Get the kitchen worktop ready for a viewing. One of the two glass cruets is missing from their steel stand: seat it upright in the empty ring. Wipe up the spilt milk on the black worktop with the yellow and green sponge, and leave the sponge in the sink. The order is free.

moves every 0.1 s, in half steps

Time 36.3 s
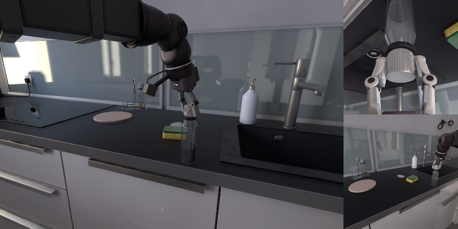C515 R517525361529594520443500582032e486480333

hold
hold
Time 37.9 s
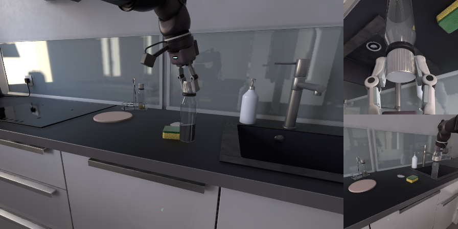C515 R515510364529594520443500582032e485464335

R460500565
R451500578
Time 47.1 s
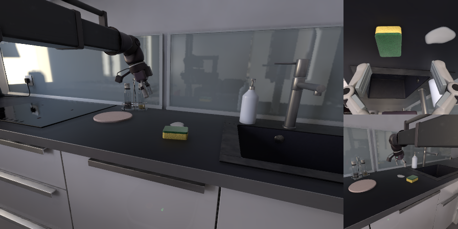C515 R483525415534594499508498600070e457479393

R532500453500510500500
R521500470500506500500
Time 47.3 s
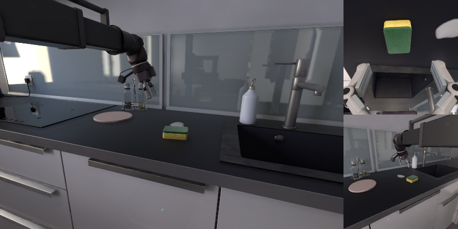C515 R486525410534594498511498599070e460479388

R509500486500504500500
hold
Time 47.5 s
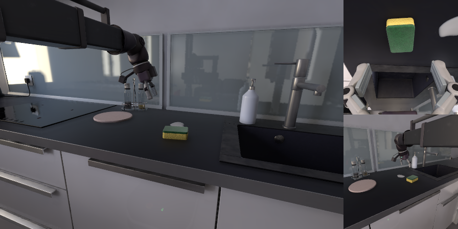C515 R487525409534594498513498599070e461479387

hold
hold
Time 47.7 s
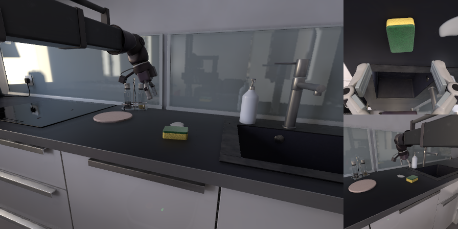C515 R487525409534594498513498599070e461479387

R502508501e499508502
R500520500e499520502
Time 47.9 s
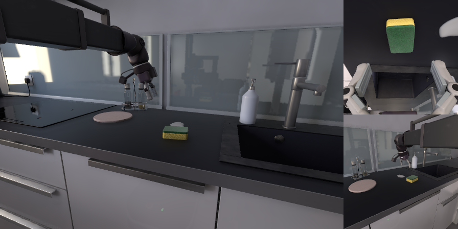C515 R487526409534594498513498599070e461479387

R500534500e500534500
R500544500e502540501
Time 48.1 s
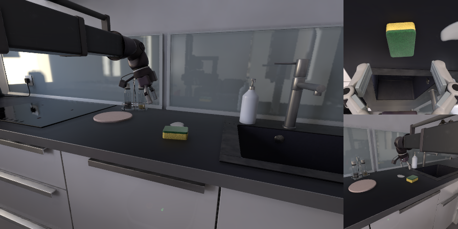C515 R487530409534594498513498599070e461483387

R500554500e504544502
R500556500e504544500
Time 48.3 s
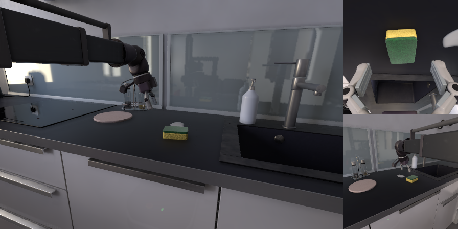C515 R487535409533594498513498599070e461488387

R500556500e502542501
R500552500e500542500
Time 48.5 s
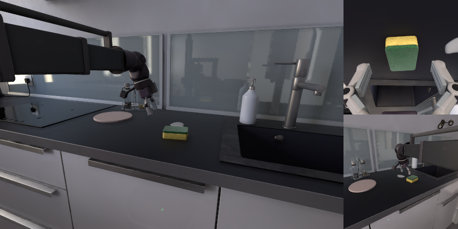C515 R487540409533594498513498599070e462493387

R500552500e500542500
R500552500e500542500
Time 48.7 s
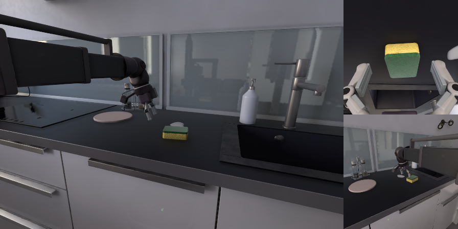C515 R487545409533594498513498599070e462498387

R500554500e502542501
R500552500e500542500
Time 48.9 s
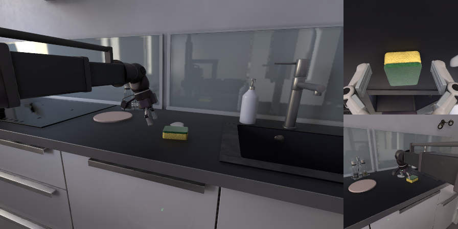C515 R487550409533594498513498599070e462503387

R500552500e499542502
R500546500e497542501
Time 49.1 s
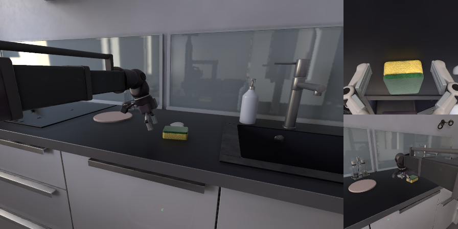C515 R487554409533594498513498599070e462508387

R500534500e496536500
hold
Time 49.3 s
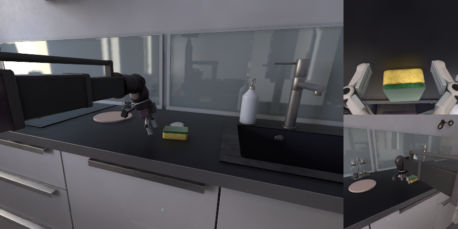C515 R487559409534594498513498599070e461512387

R500502500
hold
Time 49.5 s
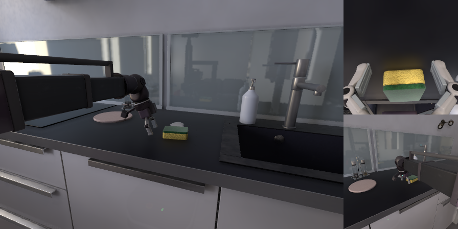C515 R487559409534594498513498599070e461513387

hold
R513500500
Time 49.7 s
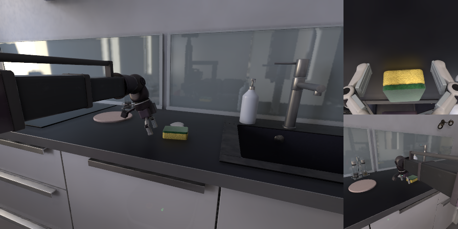C515 R487559409534594498513498599070e461513387

R530500499
R544500497
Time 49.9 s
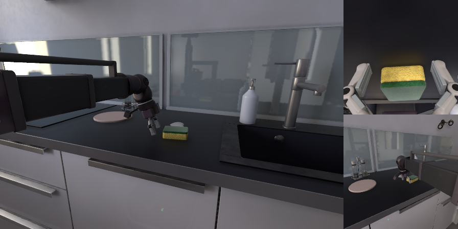C515 R491559409534594498513498599070e464513387

R551500496
R554500495
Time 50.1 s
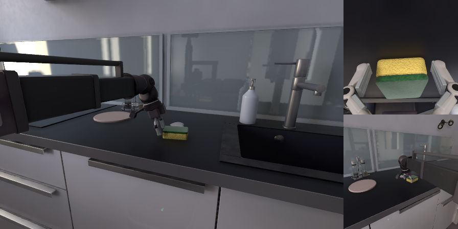C515 R497559408534594498513498599070e469513387

R557500492
R550500493
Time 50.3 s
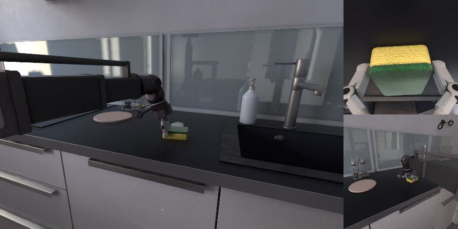C515 R504559407534594498513498599070e475513386

R541500493
R526500497
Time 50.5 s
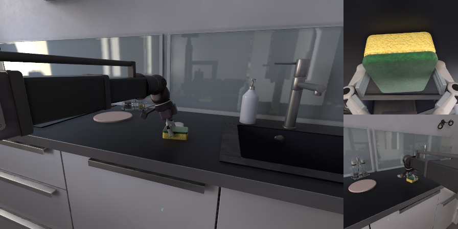C515 R507559407534594498513498599070e479513386

R517500497
hold
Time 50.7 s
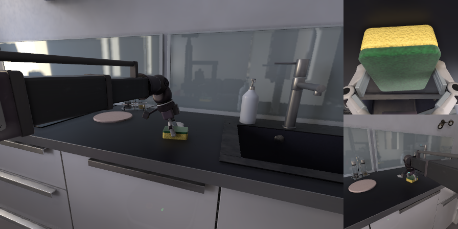C515 R509559407534594498513498599070e480513386

R502500501
hold
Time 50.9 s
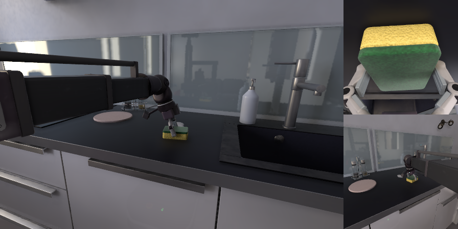C515 R509559407534594498513498599070e481513386

R500500500
R500500500500502500475
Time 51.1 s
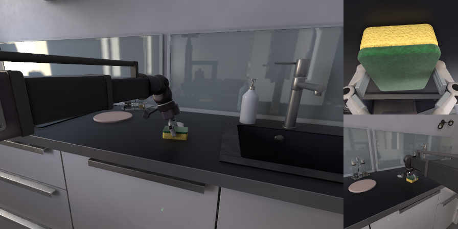C515 R509559407534594498513498599070e481513386

hold
R500500500
